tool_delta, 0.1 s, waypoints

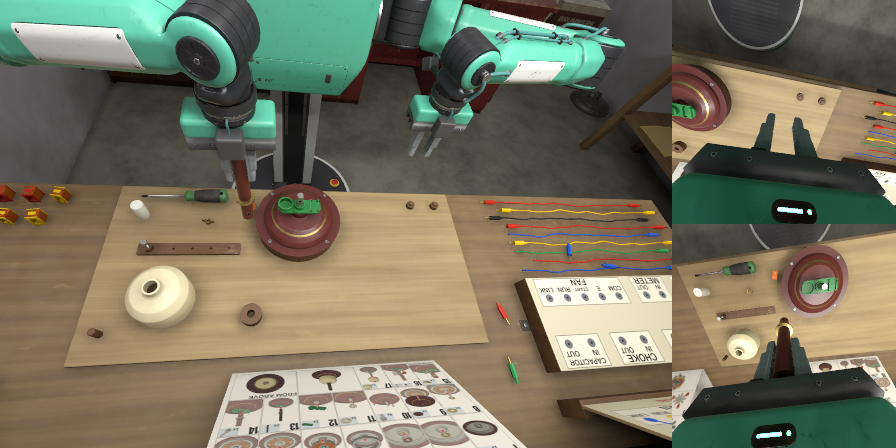R -93 395 310, 0 100 0, 99 0 13, 22. L 256 473 480, -1 100 -1, 100 1 9, 26. Base. Camera 694, 13 86 50, 99 -15 0

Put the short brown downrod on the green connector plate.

R526546495499499507491 L500499500500500501500 B500500500
